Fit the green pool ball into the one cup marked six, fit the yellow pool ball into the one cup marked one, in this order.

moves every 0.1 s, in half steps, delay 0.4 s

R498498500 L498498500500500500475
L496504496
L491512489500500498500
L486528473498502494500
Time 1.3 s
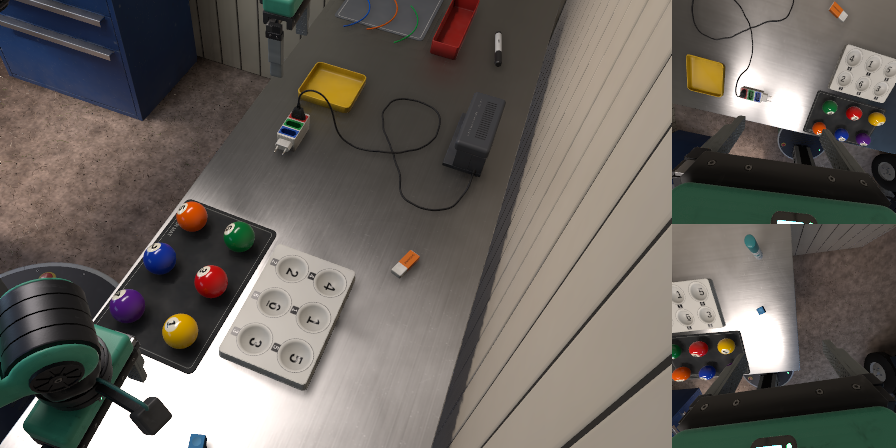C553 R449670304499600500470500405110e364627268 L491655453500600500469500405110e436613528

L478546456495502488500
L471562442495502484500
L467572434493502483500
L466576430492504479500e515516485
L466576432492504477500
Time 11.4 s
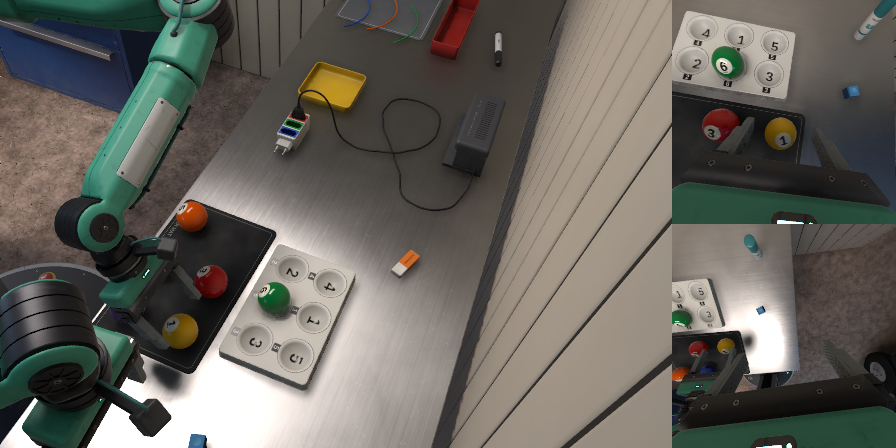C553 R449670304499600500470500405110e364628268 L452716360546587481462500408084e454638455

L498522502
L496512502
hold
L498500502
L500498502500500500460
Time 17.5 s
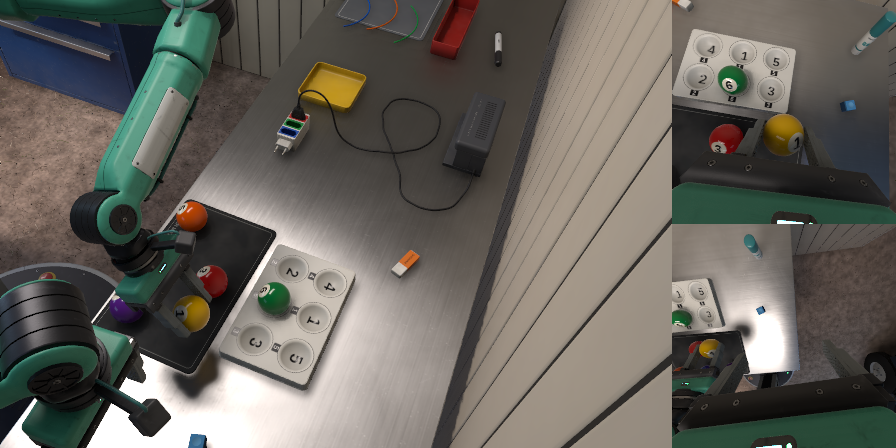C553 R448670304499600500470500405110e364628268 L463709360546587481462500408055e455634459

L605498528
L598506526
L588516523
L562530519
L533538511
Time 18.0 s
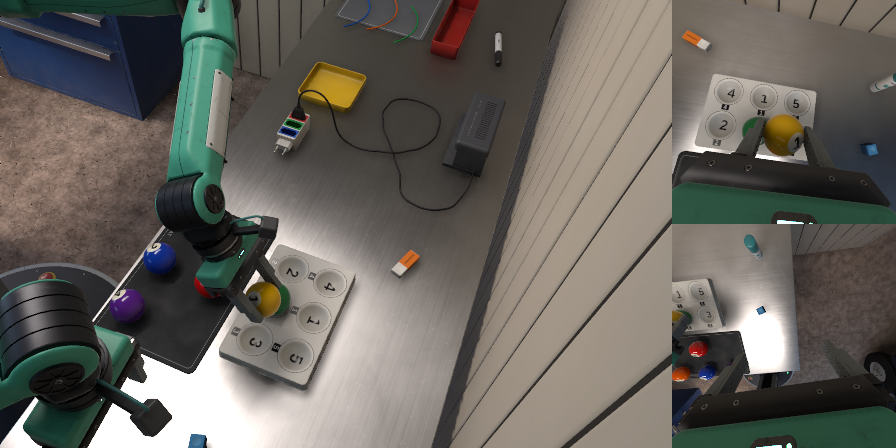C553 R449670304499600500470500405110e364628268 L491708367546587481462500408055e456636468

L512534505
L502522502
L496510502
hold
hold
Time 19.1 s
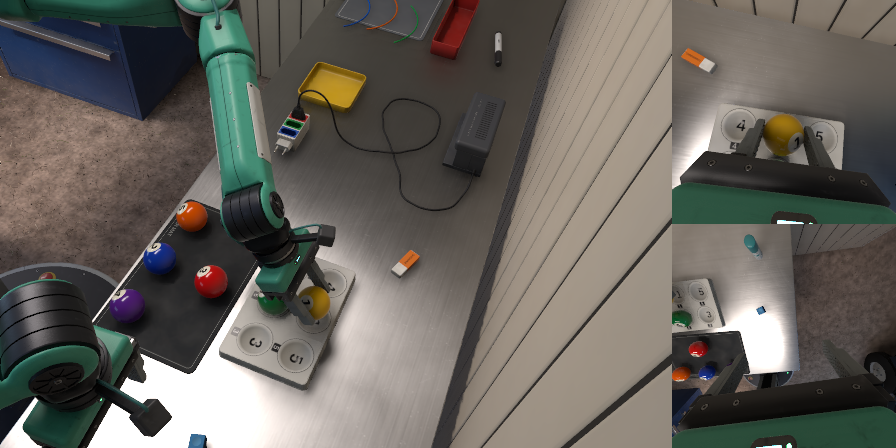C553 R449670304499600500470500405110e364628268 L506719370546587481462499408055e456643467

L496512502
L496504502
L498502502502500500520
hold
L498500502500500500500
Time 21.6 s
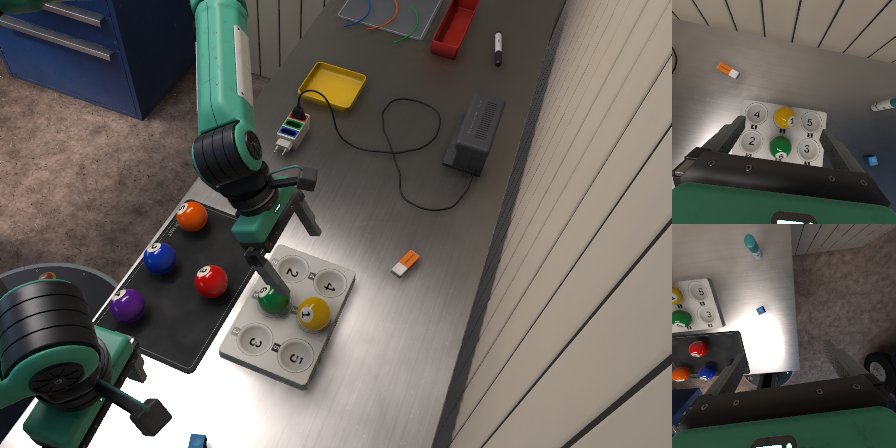C553 R449671304499600500470500405110e364628268 L498693375546587481462500408109e456629477

hold
hold
hold
hold
hold
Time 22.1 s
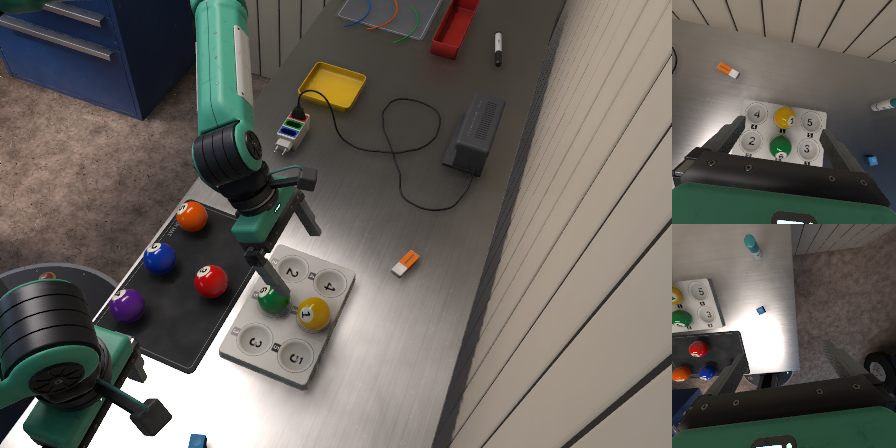C553 R449670304499600500470500405110e364628268 L498693375546587481462500408109e456629477

hold
hold
hold
hold
hold
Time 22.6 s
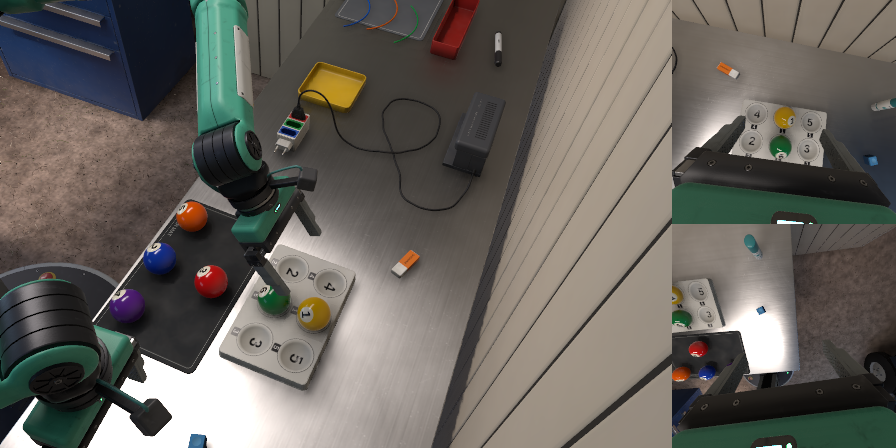C553 R449670304499600500470500405110e364628268 L499693375546587481462500408109e456629477

done
